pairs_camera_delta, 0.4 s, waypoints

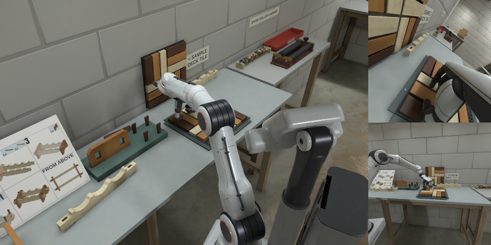R 9 -34 1531, -2 78 63, 69 -44 57, 23, tips 23 33 156, 24 93 157, 9 62 98, -14 58 87, -30 56 79. Base. Camera 1787, -1 -79 -61

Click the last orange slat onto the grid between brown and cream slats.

position x=+5 y=+4 z=-5 rotation rx=-0.8 ry=+0.3 rz=-1.2 grip=-9 thumb thumb_x=+1 thumb_y=+7 thumb_z=-1 index index_x=+0 index_y=-3 index_z=+0 middle middle_x=+0 middle_y=+0 middle_z=+7 ring ring_x=+0 ring_y=-1 ring_z=+7 little little_x=+0 little_y=-1 little_z=+6 | base forward=+0 left=+1 turn_left=+0.0
